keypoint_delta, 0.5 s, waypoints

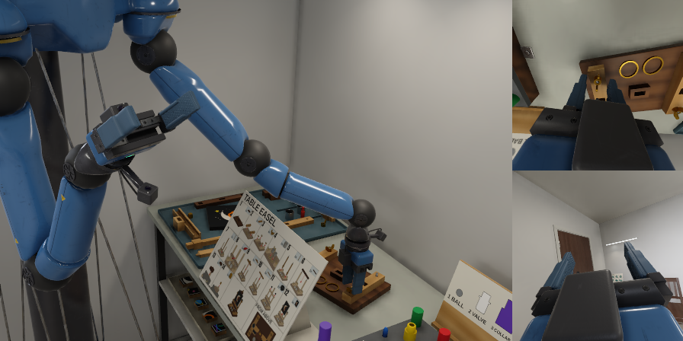R -119 213 681, 62 -59 -51, -64 0 -77, 94. L 296 872 1239, 0 100 0, -38 0 93, 40. Base. Camera 943, 1 40 92, 100 -3 0

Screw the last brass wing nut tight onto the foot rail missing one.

R500500500 L499471509497500498505500502 B500500500
